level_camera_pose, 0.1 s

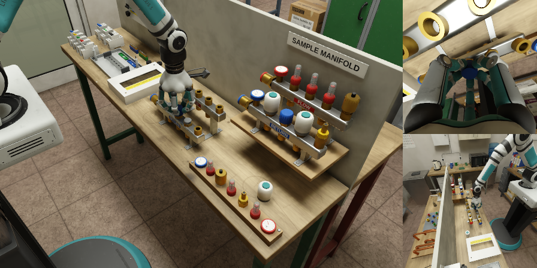R -91 655 849, 0 100 0, -66 0 -75, 30, tips 0 -23 146, 21 -7 146, 14 18 146, -13 19 146, -23 -7 146. Base. Camera 768, -1 68 74, 100 2 0
R477664462500600500434500425030t500500500i500500500m500500500r500500500l500500500 B500500500

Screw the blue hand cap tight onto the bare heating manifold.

R477664462500600500436500423031t500499500i501500500m500501500r500501500l499500500
